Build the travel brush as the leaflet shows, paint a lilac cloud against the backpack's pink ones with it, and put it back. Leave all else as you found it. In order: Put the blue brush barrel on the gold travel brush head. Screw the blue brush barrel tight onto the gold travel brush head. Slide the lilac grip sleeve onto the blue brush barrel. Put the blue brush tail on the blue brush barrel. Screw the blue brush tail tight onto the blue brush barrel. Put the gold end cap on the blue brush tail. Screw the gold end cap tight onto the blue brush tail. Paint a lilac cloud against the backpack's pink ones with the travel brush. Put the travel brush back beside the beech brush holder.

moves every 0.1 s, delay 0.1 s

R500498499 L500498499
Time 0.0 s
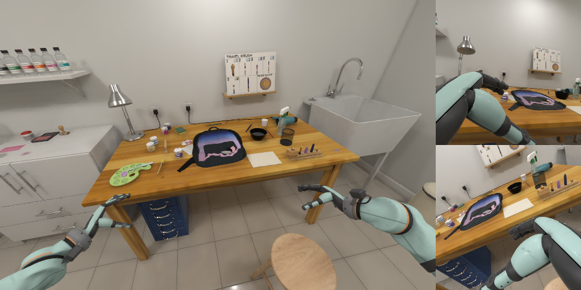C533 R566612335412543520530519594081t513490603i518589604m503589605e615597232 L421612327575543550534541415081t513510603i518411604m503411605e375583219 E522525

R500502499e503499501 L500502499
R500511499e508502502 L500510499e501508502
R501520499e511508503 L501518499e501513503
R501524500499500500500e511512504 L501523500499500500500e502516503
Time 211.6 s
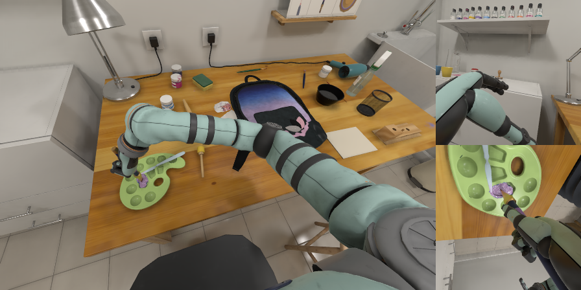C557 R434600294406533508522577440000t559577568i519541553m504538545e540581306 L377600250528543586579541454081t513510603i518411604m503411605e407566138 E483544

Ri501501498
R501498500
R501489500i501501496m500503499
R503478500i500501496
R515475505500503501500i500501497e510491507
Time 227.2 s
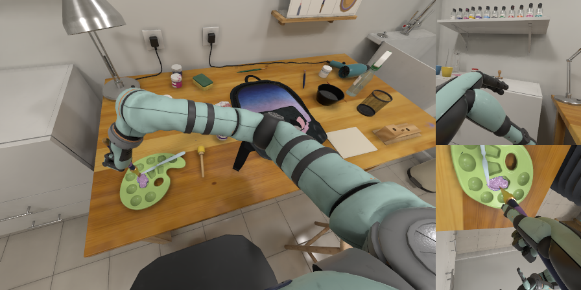C557 R434592294406534509522576439000t560577568i519540551m504538545e539574308 L377600250528543586579541454081t513510603i518411604m503411605e407566138 E483544

Rm500502499
Ri500501498
Rm500501499
hold
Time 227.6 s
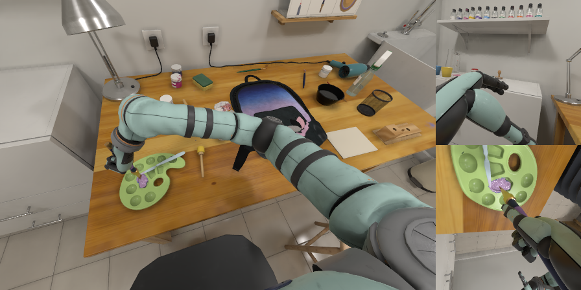C557 R433595294406533508522576439000t560577568i519540551m504538545e538577307 L377600250528543586579541454081t513510603i518411604m503411605e407566138 E483544

hold
R502498500i500500499m500501500
R503498500
hold
Ri501501497m500501498
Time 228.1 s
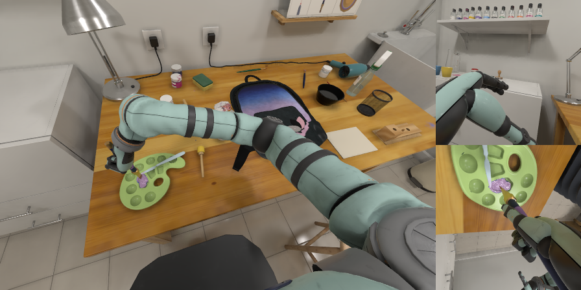C557 R434595294406533508522576439000t560577568i519540552m504538546e539577307 L377600250528543586579541454081t513510603i518411604m503411605e407566138 E483544

Rm500502498
hold
Ri500501497
hold
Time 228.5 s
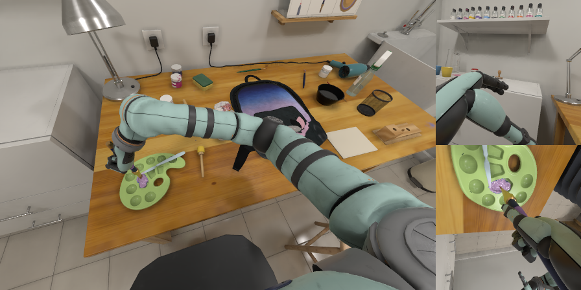C557 R434595294406533508522576439000t560577567i519540552m504538545e539577307 L377600250528543586579541454081t513510603i518411604m503411605e407566138 E483544

R501499499
R501504499499501501500
R502508499498501502500
R502507499499501502500
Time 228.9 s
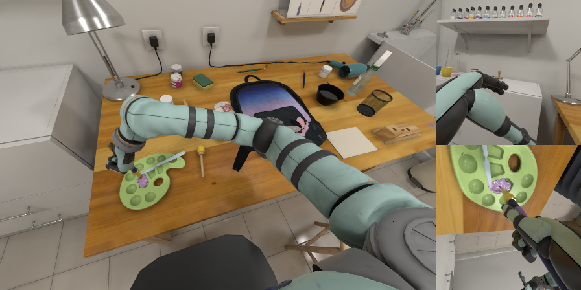C557 R434596294406533509521576439000t560577567i519540552m504538545e539578307 L377600250528543586579541454081t513510603i518411604m503411605e407566138 E483544

R502506499
R501505499
R501504499
R501502499
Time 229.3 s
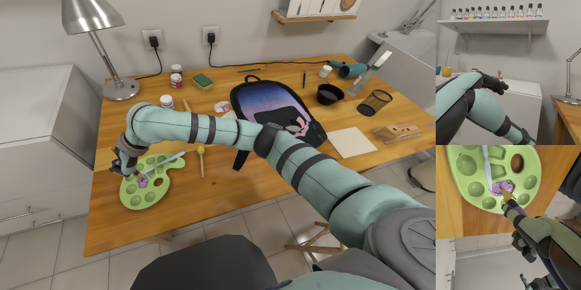C557 R434599294406531509519576438000t560577567i519540552m504538545e540581305 L377600250528543586579541454081t513510603i518411604m503411605e407566138 E483544

Ri500501499m500501499
Ri500501498
Rm500502499
hold
R501499500i501502496m500503499
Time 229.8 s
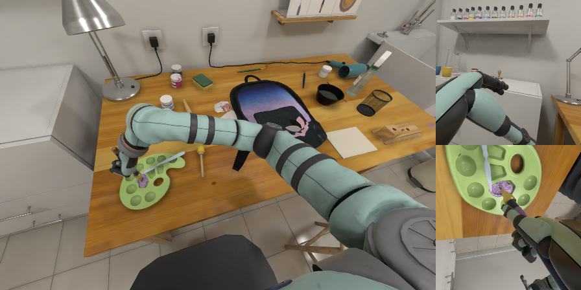C557 R434600294406532509520576438000t560576568i519540551m504538545e540581305 L377600250528543586579541454081t513510603i518411604m503411605e407566138 E483544

R501489500
R504479501
R515475505500502501500i500501497
R527478510500505501500i500501498m500502499
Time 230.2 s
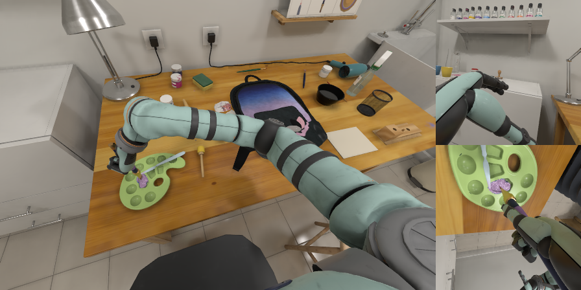C557 R435594295406532510519576438000t560577567i519540551m504538545e540578307 L377600250528543586579541454081t513510603i518411604m503411605e407566138 E483544

R539486516500507501500i500500499m500501500
R547493520500509500500
R550497521500509500500e548503501
R550497522500509500500i500501498e549503497
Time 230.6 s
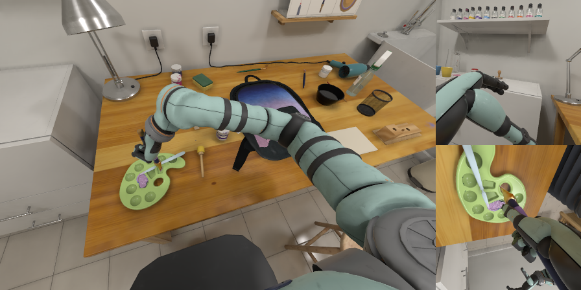C557 R450589301407531519512576436000t560577567i519540552m504538545e556576310 L377600250528543586579541454081t513510603i518411604m503411605e407566138 E483544

R549497522500510500500
R549497521500510500500m500501499
R550498521499509500500i500501496m500503498
R551498522499509500500
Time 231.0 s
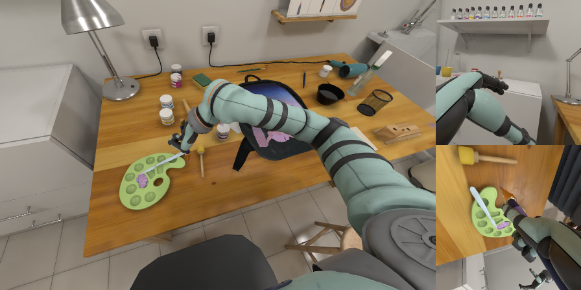C557 R474588313411531534501576435000t560577567i519540552m504538545e578576308 L377600250528543586579541453081t513510603i518411604m503411605e407566138 E483544

R550497522500509499500
R550497522500510499500
R550497522500510500500
R550497521500509500500
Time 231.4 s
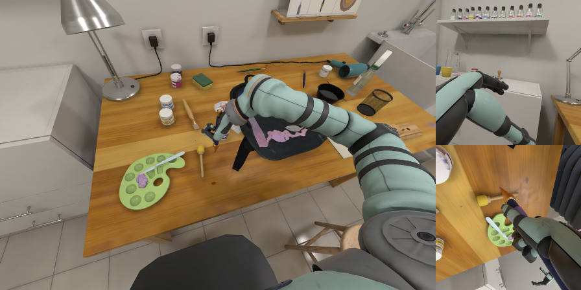C557 R496588323417531547492576435000t560577568i519540551m504538545e598571300 L377600250528543586579541453081t513510603i518411604m503411605e407566138 E483544

R549498521500510500500e534488474
R549498522501510500500e531488473
R549497522501510500500
R549497522500510500500
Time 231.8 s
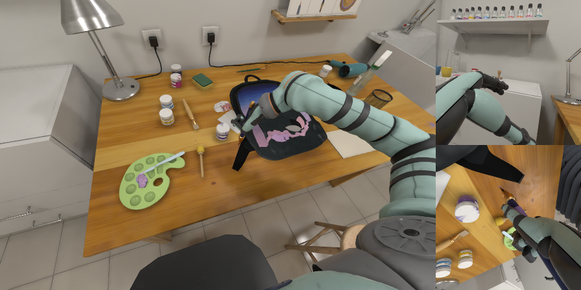C557 R518587333425531558482576437000t560577568i519540551m504538545e614565289 L377600250528543586579541453081t513510603i518411604m503411605e406566138 E483544

R549497522500510499500
R549497521500510499500
R549497521500510500500
R549497522500510500500
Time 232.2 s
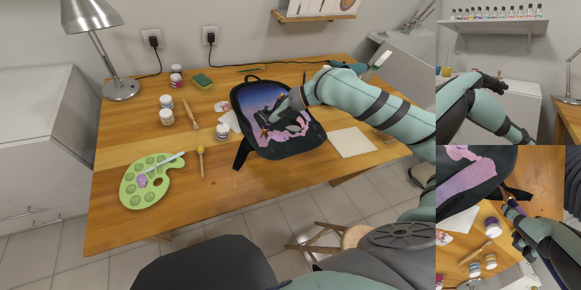C557 R540586343434531569474576440000t560577568i519540551m504538545e624557278 L377600250528543586579541453081t513510603i518411604m503411605e406566138 E483544

R549497522500510500500
R548498521501509500500
R544504520501509499500
R537511517500508499500
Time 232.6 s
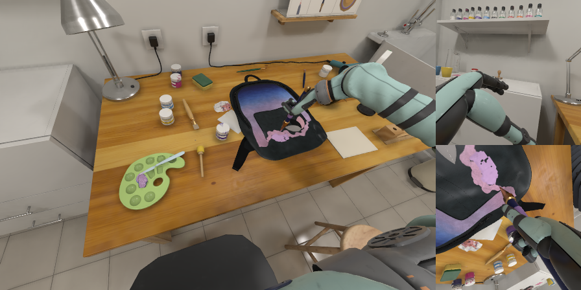C557 R561586354444531577466576445000t560577568i519540551m504538545e628554271 L377600250528543586579541453081t513510603i518411604m503411605e406566138 E483544

R524517510500506500500
R510520503
R502512500
R500503499i500501497m500502499
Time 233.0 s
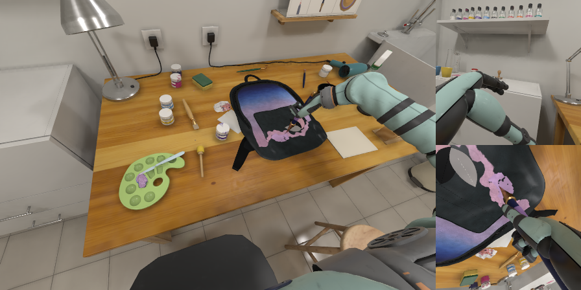C557 R570594358449531580462576447000t560577568i519540551m504538545e629559268 L377600250528543586579541453081t513510603i518411604m503411605e406566138 E483544

Ri500501498m500501499
hold
hold
Ri500500499m500501500
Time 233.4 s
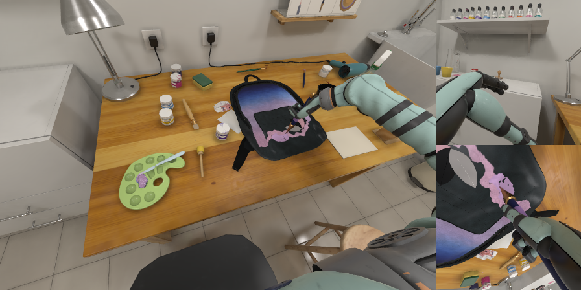C557 R570594358449531581462576447000t560577568i519540551m504538545e629560268 L377600250528543586579541454081t513510603i518411604m503411605e406566138 E483544

R499498499
hold
Ri500501497m501501499
Rm501502498
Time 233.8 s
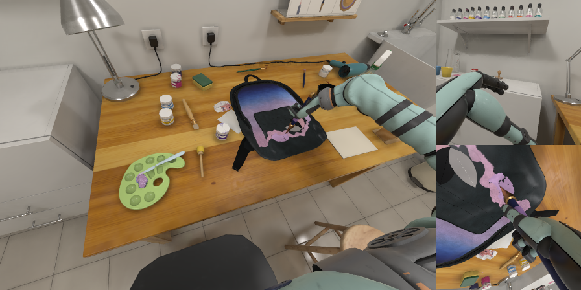C557 R570594358450531581462576447000t560577568i519540552m504538545e629560268 L377600250528543586579541454081t513510603i518411604m503411605e406566138 E483544

hold
hold
Rm500502499
R500502499
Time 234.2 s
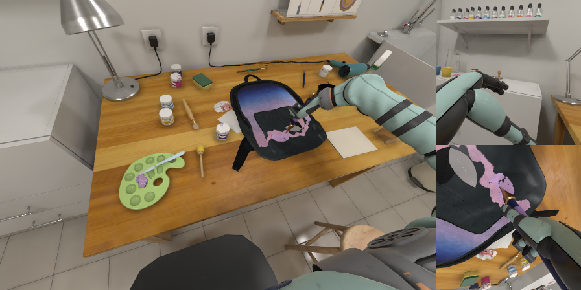C557 R570594358449531581462576447000t560577568i519540551m504538545e629560268 L377600250528543586579541454081t513510603i518411604m503411605e406566138 E483544

R499510500499500500500e498504502
R499513500e498506502
R500510499499500500500i500501499m500501499e498507501
R501506499e499505500
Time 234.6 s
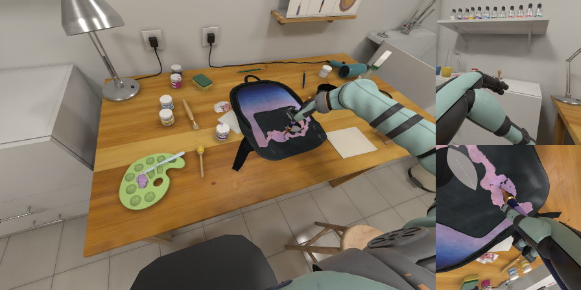C557 R569599358449532580462575446000t560577568i519540551m504538545e628561269 L377600250528543586579541453081t513510603i518411604m503411605e406566138 E483544

R500501499i500501497m500502499e500501500
hold
Ri500501499m500501499
Ri500501498
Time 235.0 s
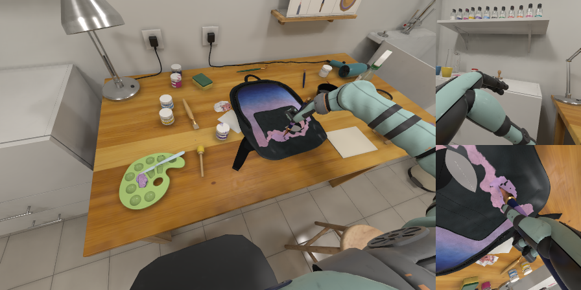C557 R569600358449532580462575446000t560577568i519540551m504538545e628562269 L377600250528543586579541454081t513510603i518411604m503411605e406566138 E483544

hold
R501499499
R502499497i501501496m500503499
R504499495
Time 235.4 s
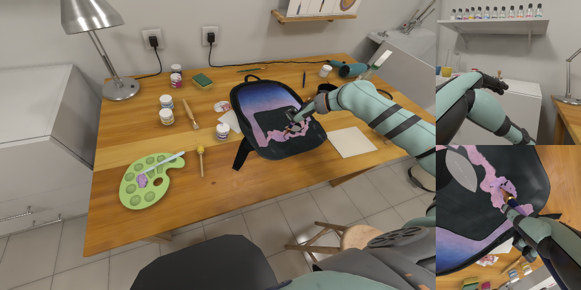C557 R570600358449533580462575446000t560577568i519540551m504538545e628562269 L377600250528543586579541454081t513510603i518411604m503411605e406566138 E483544

R503499493
R500499492
R501499491
R502499491
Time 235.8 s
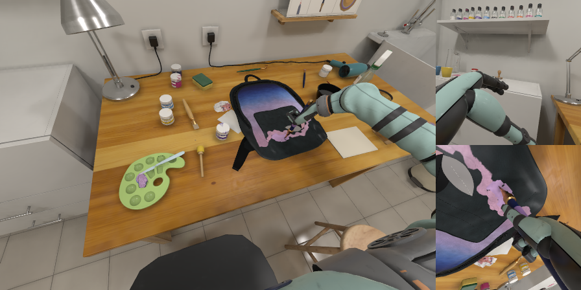C557 R570599355449532580462575446000t560576568i519540551m504538545e629561267 L377600250528543586579541454081t513510603i518411604m503411605e406566138 E483544

R500499494
R497499497
R495499498
R494499498
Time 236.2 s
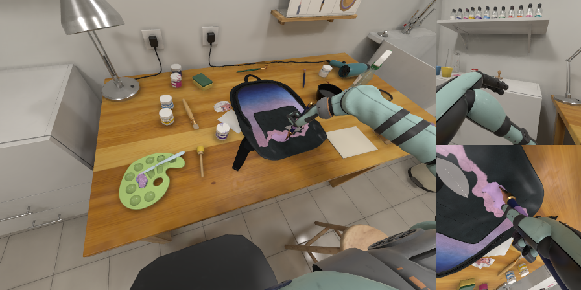C557 R570600353449532580462575446000t560576568i519540551m504538545e630561265 L377600250528543586579541454081t513510603i518411604m503411605e406566138 E483544

R492499499
R491499500
R494498500
hold
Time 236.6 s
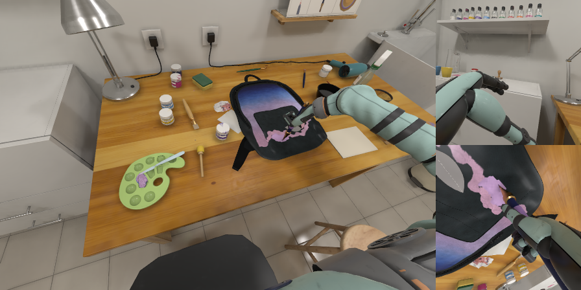C557 R567600353450533580463575446000t560576568i519540551m504538545e629561267 L377600250528543586579541454081t513510603i518411604m503411605e406566138 E483544

R500494499
R500490499
R500488499i500501497
R500486499m500501499
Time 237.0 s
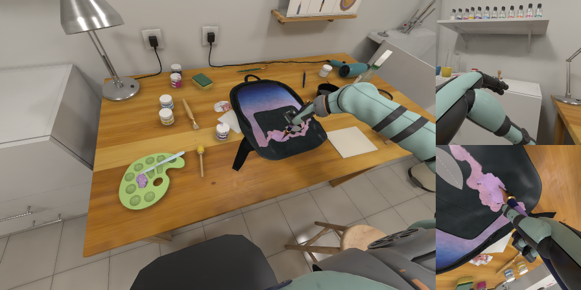C557 R566597353449532580462575446000t560576568i519540551m504538545e629560267 L377600250528543586579541454081t513510603i518411604m503411605e406566138 E483544

R500490499i500501498
R500496499500500501500
Ri500500499m500501500
hold
